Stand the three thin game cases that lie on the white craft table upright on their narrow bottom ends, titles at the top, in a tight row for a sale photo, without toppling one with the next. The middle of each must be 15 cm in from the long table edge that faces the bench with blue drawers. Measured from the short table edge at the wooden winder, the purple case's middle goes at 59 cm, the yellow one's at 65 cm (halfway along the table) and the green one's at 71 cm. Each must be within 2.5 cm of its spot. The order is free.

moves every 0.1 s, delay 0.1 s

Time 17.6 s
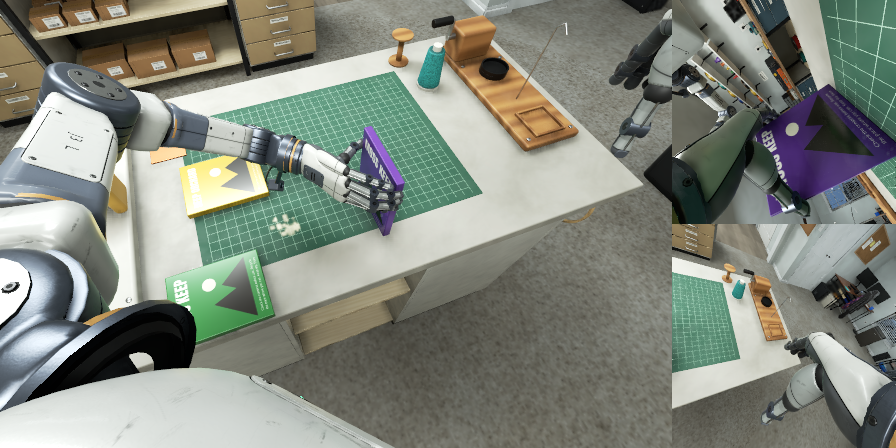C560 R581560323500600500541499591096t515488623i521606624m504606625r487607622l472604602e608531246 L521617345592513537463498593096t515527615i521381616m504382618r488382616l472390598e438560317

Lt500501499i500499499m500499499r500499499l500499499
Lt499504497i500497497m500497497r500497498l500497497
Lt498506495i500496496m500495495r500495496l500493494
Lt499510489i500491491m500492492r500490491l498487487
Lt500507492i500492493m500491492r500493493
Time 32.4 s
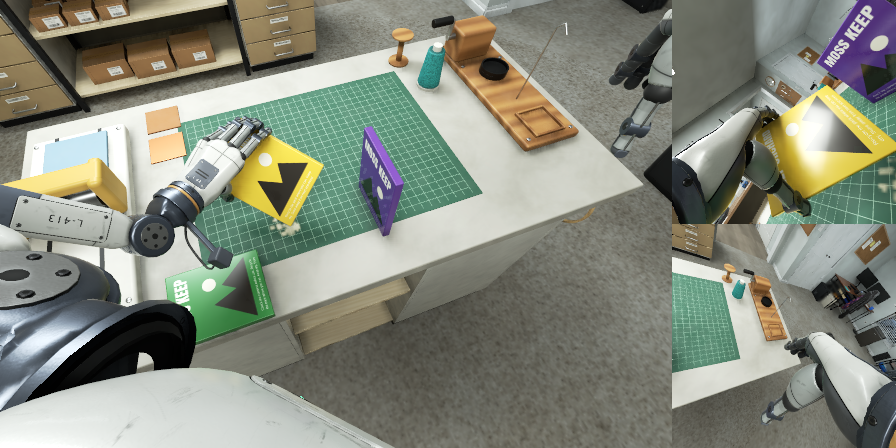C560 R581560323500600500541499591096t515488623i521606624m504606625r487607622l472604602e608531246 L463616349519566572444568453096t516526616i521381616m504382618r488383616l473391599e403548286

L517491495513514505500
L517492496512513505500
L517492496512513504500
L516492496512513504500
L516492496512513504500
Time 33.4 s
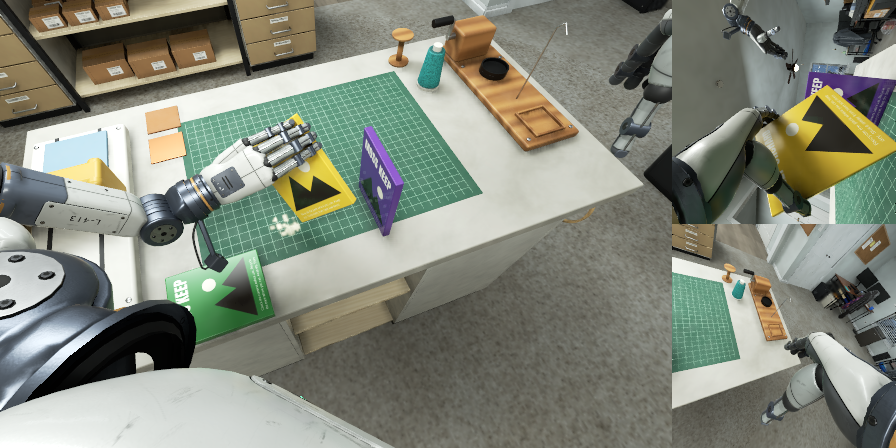C560 R581560323500600500541499591096t515488623i521606624m504606625r487607622l472604602e608531246 L483607344549535580424562520096t516526616i521381616m504382618r488383616l472391599e406551292

L515498497512513504500
L515499497512514504500t495486505r501514505
L516501496512514505500
L516502497512513505500
L515503497513513504500
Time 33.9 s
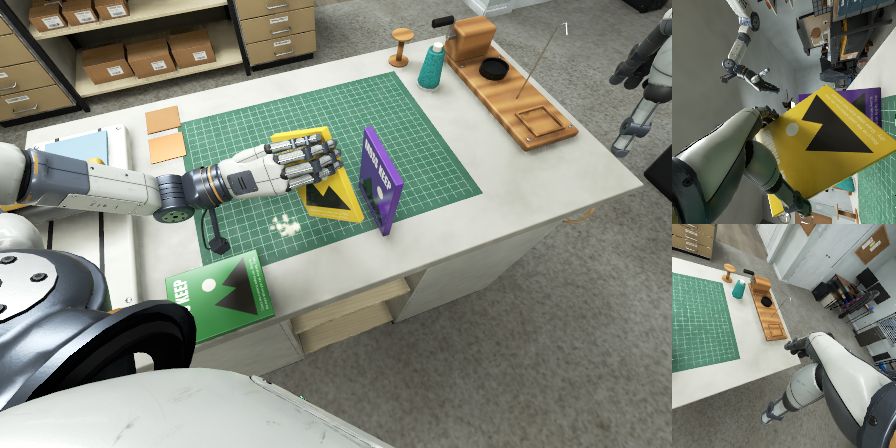C560 R581560323500600500541499591096t515488623i521606624m504606625r487607622l472604602e608531246 L492607342566523571428547552096t517526616i521381616m504382618r488383617l472391599e410554297

L515505497513513504500
L514506498512513505500
L514506498512513505500
L513507498512513505500
L513508498512513505500
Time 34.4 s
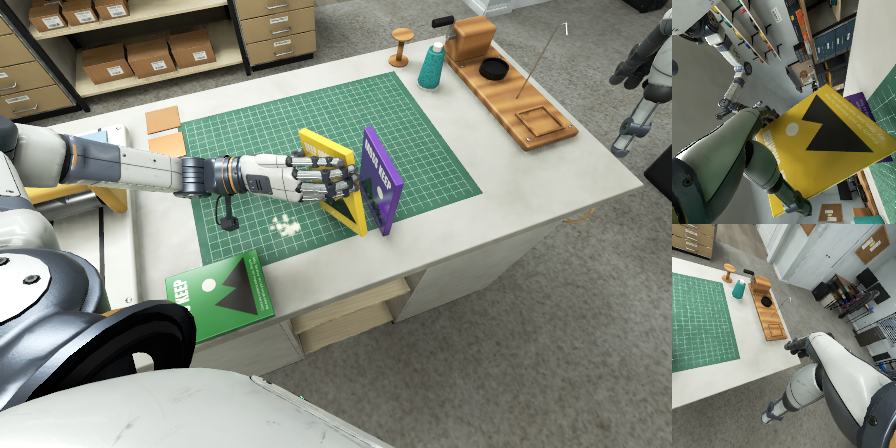C560 R581560323500600500541499591096t515488623i521606624m504606625r487607622l472604602e608531246 L500609341581514557442525577096t517526616i521381616m504382618r488383617l472390599e417557304

L512509499512513505500t493486505i501516506m501513504r501515505
L511509499512512504500
L510508499511511504500e517500513
L508506499509509503500e514497511
L505504500506506502500e510498508
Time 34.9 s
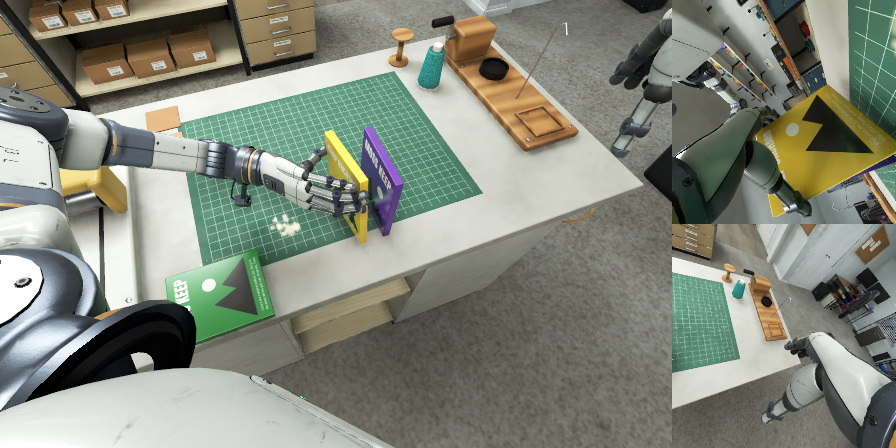C560 R581560323500600500541499591096t515488623i521606624m504606625r487607622l472604602e608531246 L506614339591510540460503592096t517527616i522382616m504382619r488384617l472390598e425558310

L502502500503503502500
hold
hold
hold
hold
L500502499
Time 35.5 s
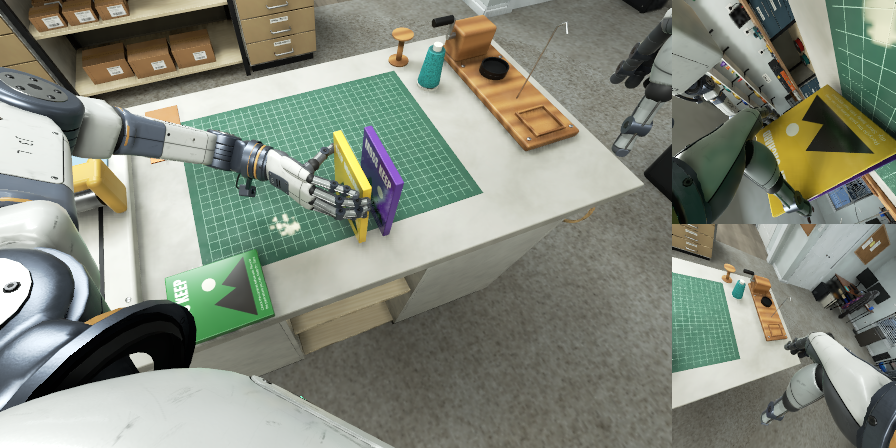C560 R581560323500600500541499591096t515488623i521606624m504606625r487607622l472604602e608531246 L507614339593510536464498593096t517527616i522382616m504382619r488384617l472390598e426557311

L500504498501500501500
L500504499
L499504500501500501500
L500504500
L500504500
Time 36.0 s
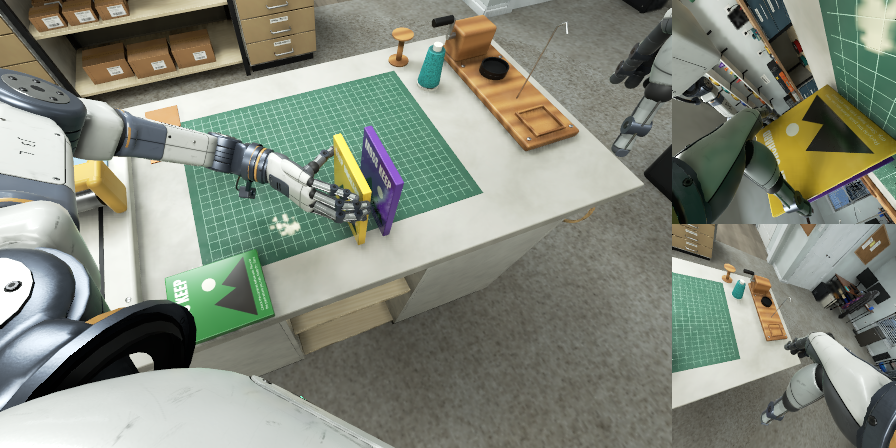C560 R581560323500600500541499591096t515488623i521606624m504606625r487607622l472604602e608531246 L507616339593511536464496593096t516527616i522382616m504382619r488384617l472390598e427558311

L500504500
L500500500
hold
hold
hold
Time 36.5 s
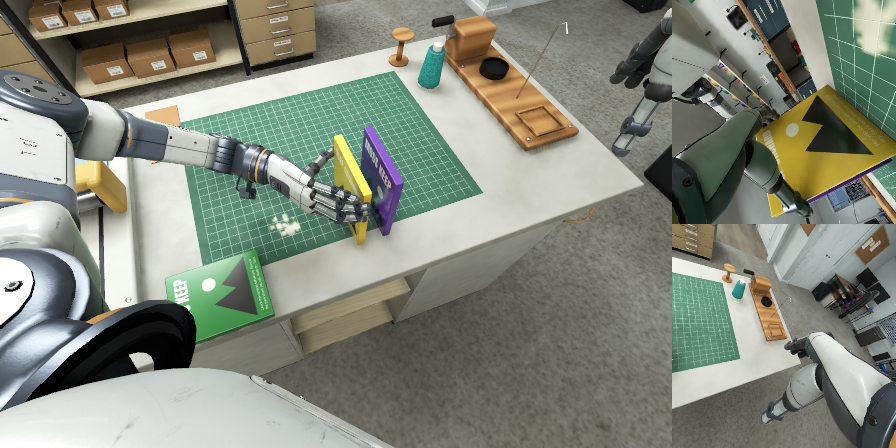C560 R581560323500600500541499591096t515488623i521606624m504606625r487607622l472604602e608531246 L507617339593511536464496593096t516527616i522381616m504382619r488383617l472390598e427558311

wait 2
Lt498488505i500511505m500510503r501511504
Lt499496502i500504502m500503501r500504502l500499500
Lt498501499i500499499m500499499r500499499l500499499
Lt500503497i500497497m500497497r500497498l500497498
Lt500505496i500496496m500496496r500497497l500495496
Lt499509490i500490491m500490491r500488489l498486486
Lt500507491i500492493m500490491r500490491l498489488
Lt500503495m500493494r500493494l498493492
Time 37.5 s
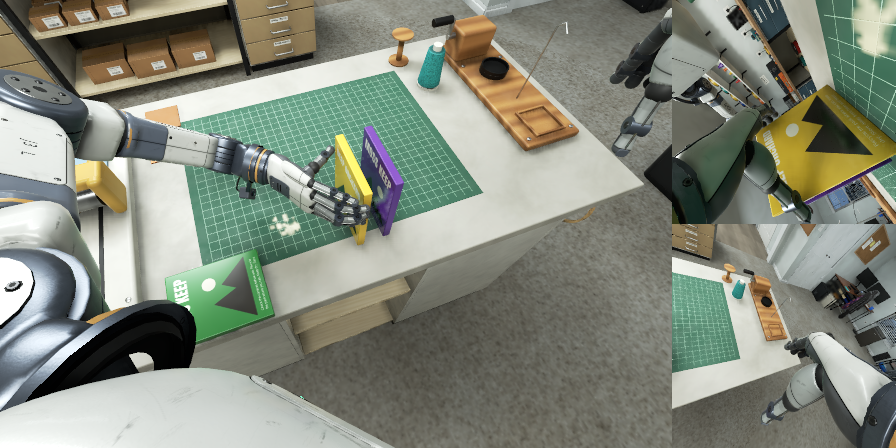C560 R581560323500600500541499591096t515488623i521606624m504606625r487607622l472604602e608531246 L507617339593511536464496593096t515536607i522372608m504372610r488372607l470378587e427558311

Lt500500499r499497497l499497496
Li499500500l500498498
Ll500499499
hold
hold
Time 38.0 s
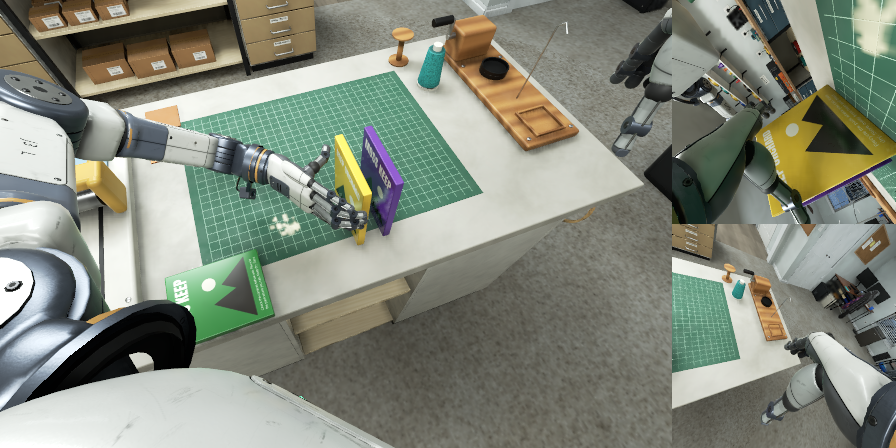C560 R581560323500600500541499591096t515488623i521606624m504606625r487607622l472604602e608531246 L507617339593511536464496593096t515536606i521371607m504369608r487369604l469375584e427558311

hold
hold
hold
L496500499
L492499497
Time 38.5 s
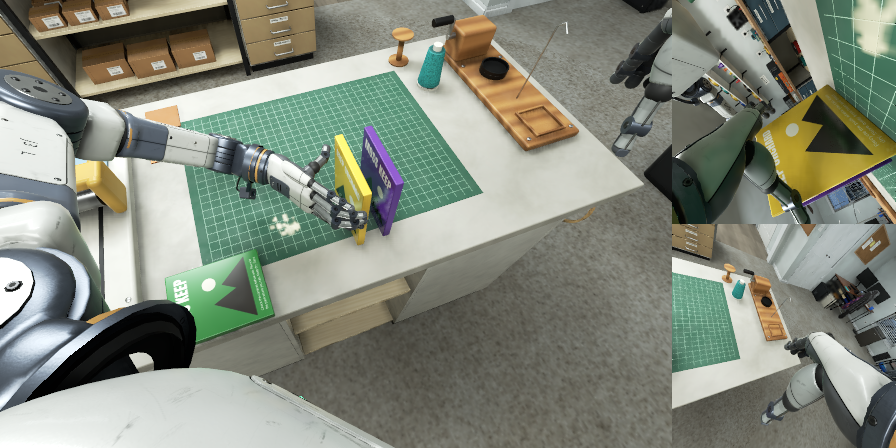C560 R581560323500600500541499591096t515488623i521606624m504606625r487607622l472604602e608531246 L507617339593511536464496593096t515536606i521371607m504369608r487369604l469375584e426558311

L487498495498498499500
L484498493496496498500
L483497491493493497500
L484496491491490496500
L485496491489488496500
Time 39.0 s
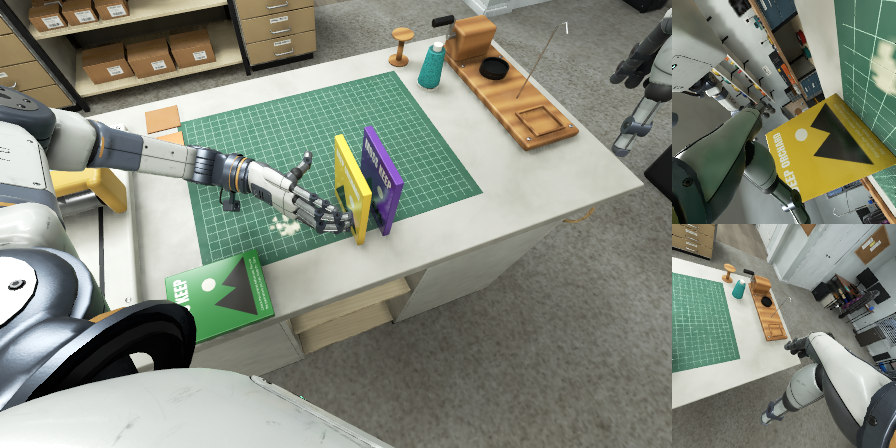C560 R581560323500600500541499591096t515488623i521606624m504606625r487607622l472604602e608531246 L499615335589511545454507589096t515536606i521371607m504369608r487369604l469375584e419556306

L486496491488488496500
L486496490488488495500
L486497490488487495500
L486498490488487495500
L486498490488487495500
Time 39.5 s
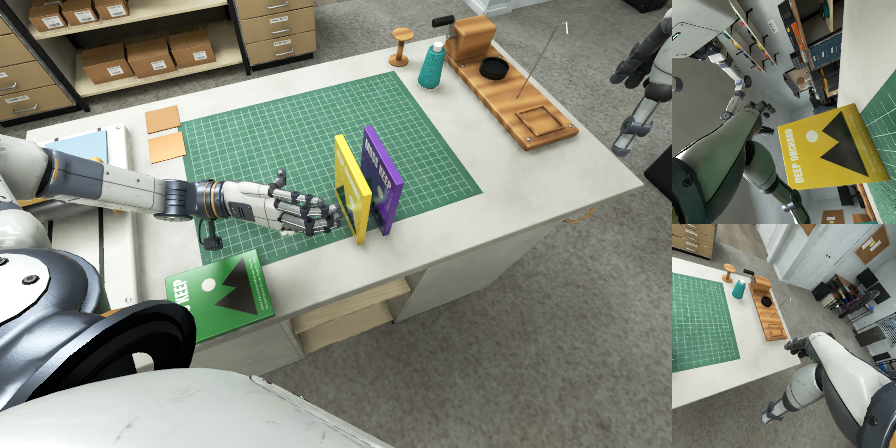C560 R581560323500600500541499591096t515488623i521606624m504606625r487607622l472604602e608531246 L491613330577516562436530571096t515536606i521371607m504369608r487369604l469375584e410555297

L486498490488487495500
L486499490488487495500
L487500490489488495500
L487501490488488496500
L486502490488487496500
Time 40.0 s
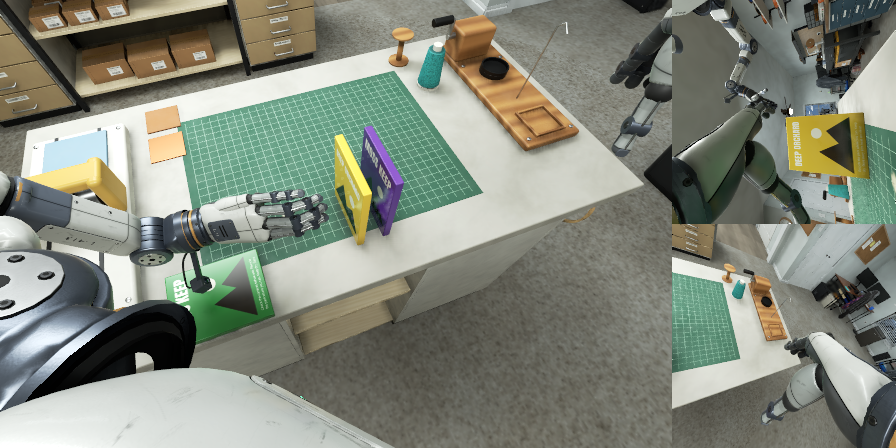C560 R581560323500600500541499591096t515488623i521606624m504606625r487607622l472604602e608531246 L482613324560527575425551541096t515536606i521371607m504369608r487369604l469375584e406552291

L486503490488487495500
L487503491488487495500
L487503491488487495500
L487504490488487495500
L487504490488487496500
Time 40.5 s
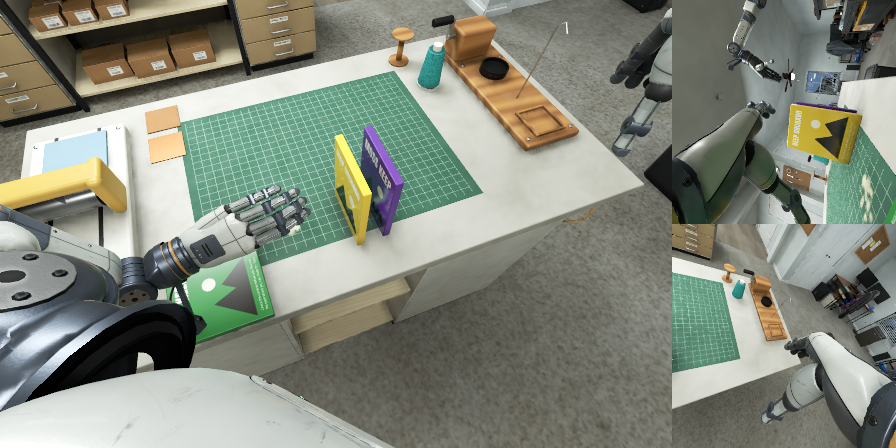C560 R581560323500600500541499591096t515488623i521606624m504606625r487607622l472604602e608531246 L475615320545539580424564512096t515536606i521371607m504369608r487369604l469375584e404552288

L487504490488487496500
L487504490488487495500
L487505491489487495500
L487505491488487496500
L487505491488487496500
